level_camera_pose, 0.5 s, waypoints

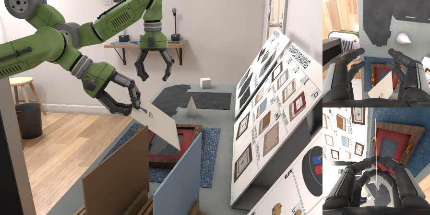R -79 252 754, 76 64 2, -64 76 -2, 0, tips 19 -5 145, 18 6 145, -18 6 145, -18 -5 145. L -30 237 1015, 0 100 0, 98 0 -18, 54, tips 18 35 146, 18 -35 147, -18 -35 146, -18 35 146. Base. Camera 383, -1 33 94, 100 4 0
R480563438576564502436576498000t500500500i500500500m500500500r500500500 L493559504500600500598500482054t500500500i500500500m500500500r500500500 B500500500

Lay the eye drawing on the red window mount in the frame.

R483569438576565501435576498000t500528480i500460469m500461470r500539469 L492559504500600500598500482054t501500500
